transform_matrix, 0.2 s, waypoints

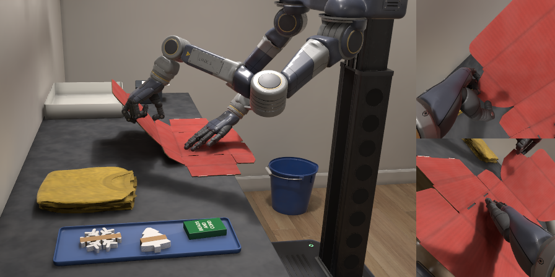R 376 23 760, 7 2 -100, 96 26 7, 31, tips 56 104 74, 27 144 97, 4 156 99, -18 145 97, -39 121 88. L 616 129 903, -12 1 -99, -99 6 12, 27, tips 16 -19 106, 16 -79 108, 6 -43 74, -10 -40 66, -21 -39 59. Base. Camera 690 1540 1355, -17 -93 -33, -98 17 3
right matrix: -0.265 0.962 0.069 0.376 0.964 0.264 0.019 0.023 0.000 0.071 -0.997 0.760; gripper: 0.031; thumb: 0.056 0.104 0.074; index: 0.027 0.144 0.097; middle: 0.004 0.156 0.099; ring: -0.018 0.145 0.097; little: -0.039 0.121 0.088
left matrix: -0.063 -0.991 -0.115 0.616 -0.998 0.062 0.008 0.129 0.000 0.116 -0.993 0.903; gripper: 0.027; thumb: 0.016 -0.019 0.106; index: 0.016 -0.079 0.108; middle: 0.006 -0.043 0.074; ring: -0.010 -0.040 0.066; little: -0.021 -0.039 0.059
base: 0.000 0.000 0.000

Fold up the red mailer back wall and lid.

right matrix: -0.266 0.963 0.032 0.376 0.964 0.266 0.007 0.022 -0.002 0.033 -0.999 0.755; gripper: 0.030; index: 0.027 0.145 0.093; middle: 0.004 0.150 0.105; ring: -0.018 0.144 0.098; little: -0.040 0.123 0.085
left matrix: -0.132 -0.990 -0.047 0.578 -0.991 0.132 0.003 0.129 0.003 0.047 -0.999 0.927; gripper: 0.024; index: 0.017 -0.071 0.106; middle: 0.006 -0.044 0.075
